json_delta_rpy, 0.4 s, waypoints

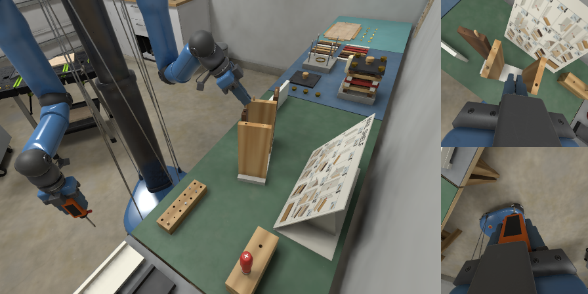R 381 -260 904, 0 0 -100, -14 -99 0, 46. L 412 379 1127, 30 48 -82, 85 -53 0, 6. Base. Camera 983 44 1557, -66 27 -70, 43 90 -7

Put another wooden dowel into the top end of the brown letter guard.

{"right": {"position": {"x": -0.2, "y": -0.3, "z": 0.8}, "rotation": {"roll": -0.4, "pitch": 0.3, "yaw": 0.3}, "grip": 0.39}, "left": {"position": {"x": -0.2, "y": -2.1, "z": -19.3}, "rotation": {"roll": 0.2, "pitch": 0.0, "yaw": -0.4}, "grip": 0.00}, "base": {"forward": -0.6, "left": 0.7, "turn_left": 0.0}}
